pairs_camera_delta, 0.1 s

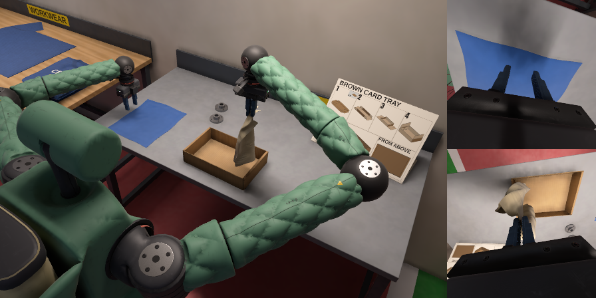R 97 -129 1282, -2 76 65, -90 -29 32, 6. L -447 -213 1743, -2 76 65, 51 -55 66, 45. Base. Camera 1054, 2 -76 -65

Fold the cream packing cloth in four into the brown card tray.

R: position x=+12 y=+17 z=-22 rotation rx=+0.1 ry=-6.5 rz=-5.6 grip=+1 | L: position x=+0 y=+0 z=+0 rotation rx=+0.1 ry=-0.1 rz=+0.1 | base forward=+0 left=+0 turn_left=+0.0
